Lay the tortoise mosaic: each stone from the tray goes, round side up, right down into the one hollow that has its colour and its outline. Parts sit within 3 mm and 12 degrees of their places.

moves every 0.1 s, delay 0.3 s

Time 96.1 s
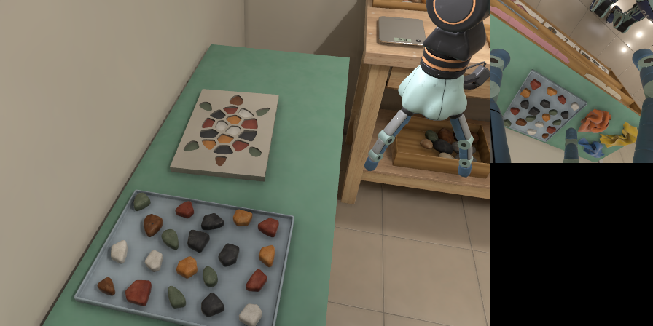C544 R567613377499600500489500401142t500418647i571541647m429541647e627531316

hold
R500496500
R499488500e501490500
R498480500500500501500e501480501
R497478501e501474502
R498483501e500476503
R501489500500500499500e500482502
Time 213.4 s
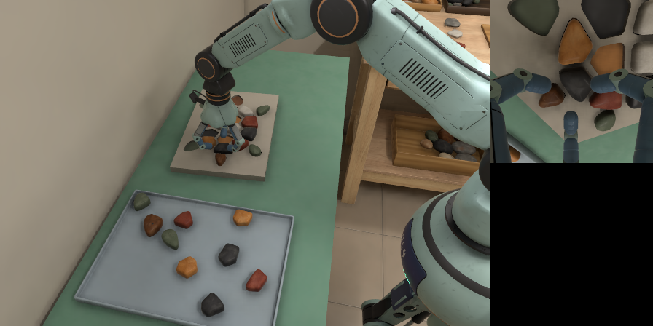C544 R483681459499600501594501534048t500467633i529515633m473515632e543569418

R467493469502453501500
R466495469502452501500
R466497468503452501500
R466499468503452500500
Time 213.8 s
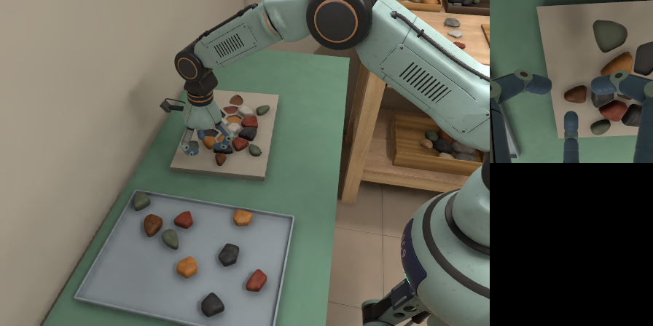C544 R471674448497600502560500580048t500468632i528516632m472516632e540568411

R466500468503451500500
R467502469504452500500
R466504468504452500500
R466508469504452500500
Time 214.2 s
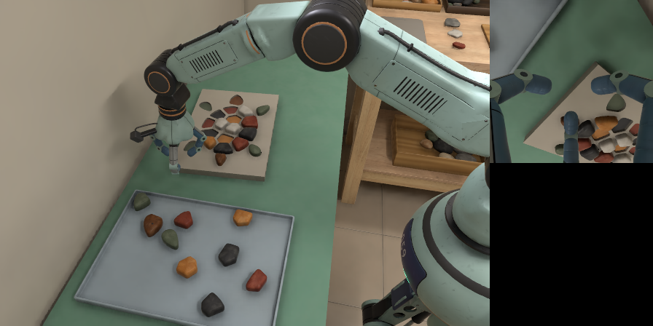C544 R456673434495600504492495600048t500468632i528516632m472516632e534573404

R470512473504458500500
R477514478504466500500
R485512485503478500500
R492509493501489500500
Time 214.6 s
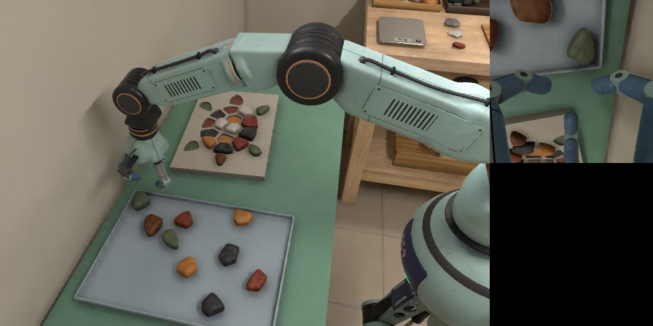C544 R441675421492599506429490570048t500468632i528516632m472516632e527584397

hold
R499501500
hold
hold
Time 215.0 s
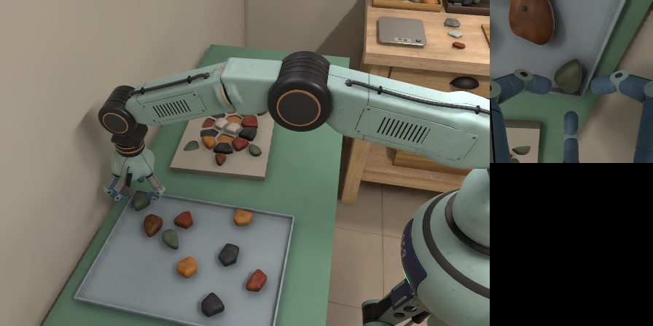C544 R435680416491599507412489546048t500468632i528516632m472516632e523594393

R500511500500499500500
R500521500
R500521500
R500512500
R500506500
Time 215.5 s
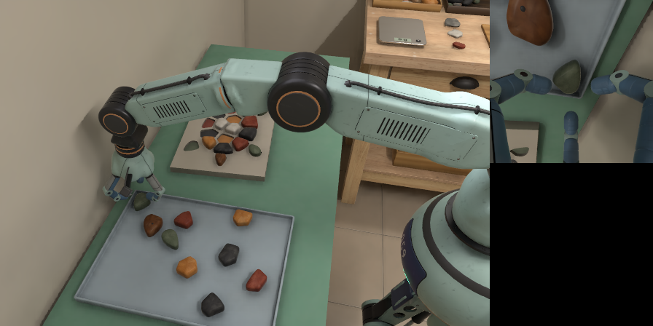C544 R435681416490599507412488546048t500468632i528516632m472516632e523596393

hold
hold
hold
Rt500504500i496497500m504498500
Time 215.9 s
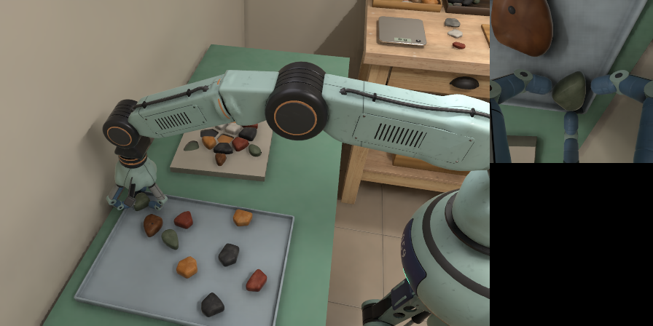C544 R435688416491599507412489546048t500468632i528516632m472516632e522600394

hold
Rm504498500
Rt500503500i496498500m504498500
Rt500506500i496498500m504498500
Ri496498500m504498500
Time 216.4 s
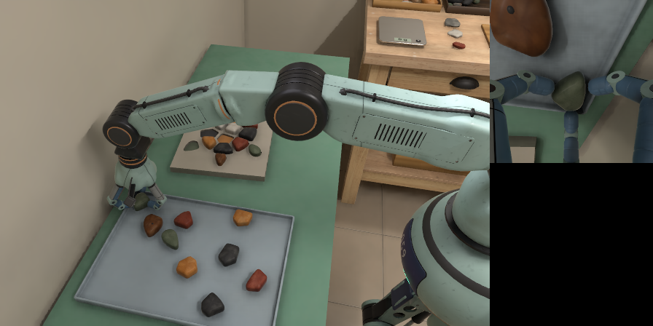C544 R435688416491599507412489546041t500471632i525514632m475514632e522600394

Rt500499500i496498500m499500500
Rt500500499i498499499m502498499
Rt500502498i495497497m505496497
Rt500506497i494496495m508495495
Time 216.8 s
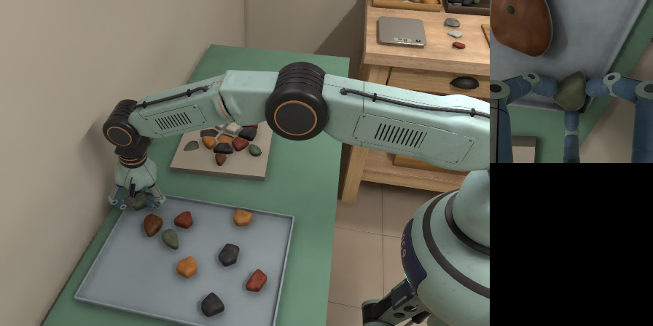C544 R435687416491599507412489546035t500475633i522513633m478513633e522599394

Ri494496496m508496496
Rm507496496
hold
R500499500t500505498
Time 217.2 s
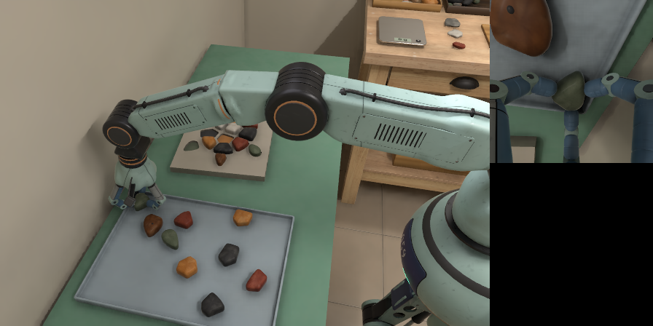C544 R435688416491599507412489546034t500474632i521512632m478513632e522600394

R500496500
R500492500
R500488500
R501485500
R501483502
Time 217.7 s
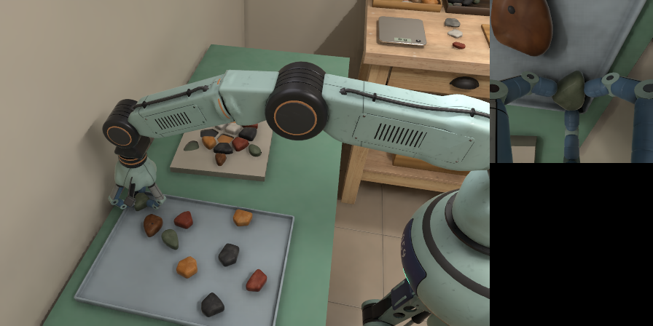C544 R435687416491599507412489546034t500474632i521512632m479513632e522599394

R502484504
R502490504
R501495502m506494496
hold
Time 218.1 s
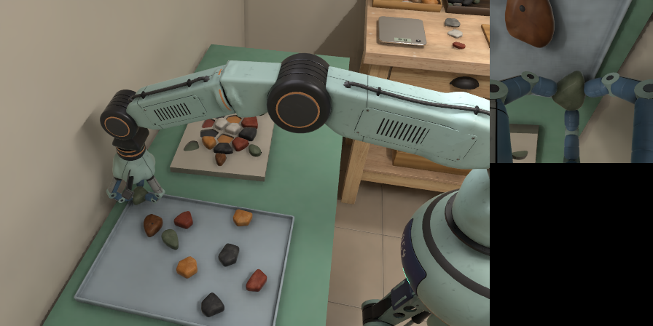C544 R435681416490599507412488546034t500474632i521512632m479513632e523595394

hold
R502493504500501500500
R506487510500503500500
R513488523500507500500
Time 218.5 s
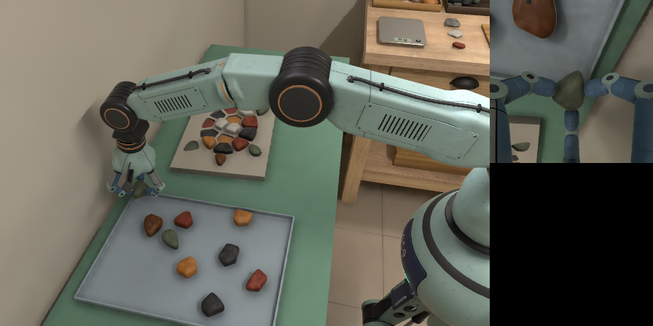C544 R436678417490599507412488546034t500474632i521512632m479513632e524593394

R520494537500511500500
R526498551499514500500
R530499558499516500500
R531500560499517500500
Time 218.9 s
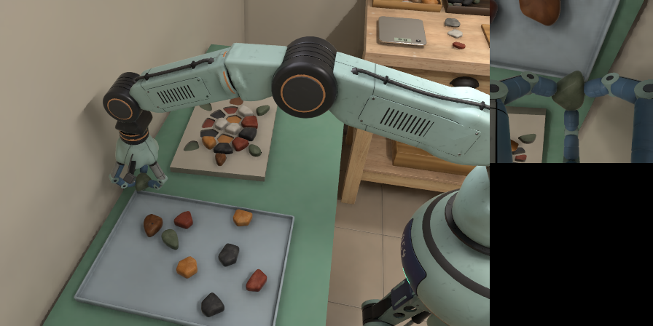C544 R439674422491599507414488550034t500474633i521512632m479513632e526588396

R531502558500517499500
R527506552500515499500
R523510544500513500500
R515511529500508500500
